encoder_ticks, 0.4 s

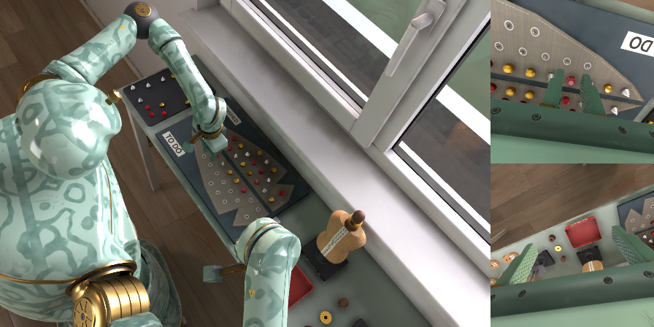R joints 147 71 -103 130 -106 130 -166, 342 -298 1094, 0 0 -100, 0 100 0, 110. L joints 108 35 -113 116 111 -84 115, 435 138 850, 1 1 -100, -18 98 1, 25. Torso joints 257. Base. Camera 202 -416 1847, 27 42 -87, 90 -44 7
3718,2855,871,3525,840,3524,158,110,3278,2447,765,3369,3307,1090,3360,25,257,0,0,2048

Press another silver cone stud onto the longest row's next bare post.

3718,2854,871,3525,840,3525,159,110,3298,2672,724,3498,3262,1070,3280,25,257,0,0,2048
